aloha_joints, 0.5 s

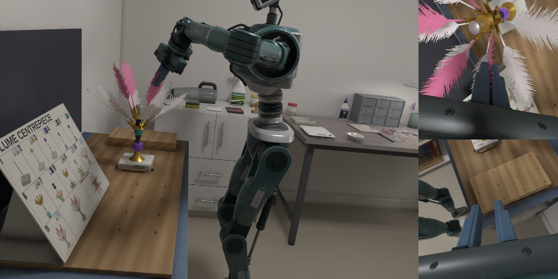R joints 69 85 -66 111 126 -69 -59, 403 -288 344, 14 67 -73, 98 -20 0, 18. L joints 100 66 -90 130 78 -76 -67, 433 213 351, 44 -14 -88, -63 65 -42, 1. Torso joints 489. Base. Camera 318 1445 548, -7 -95 -30, -99 4 11
[1.738, 1.147, -1.564, 2.264, 1.368, -1.318, -1.170, 0.01, 1.212, 1.486, -1.154, 1.930, 2.195, -1.201, -1.026, 0.16, 0.489, 0.000, 0.000, 0.000]

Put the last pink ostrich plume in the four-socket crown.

[1.736, 1.152, -1.566, 2.265, 1.367, -1.310, -1.180, 0.16, 1.213, 1.485, -1.153, 1.930, 2.195, -1.202, -1.025, 0.16, 0.489, 0.000, 0.000, 0.000]
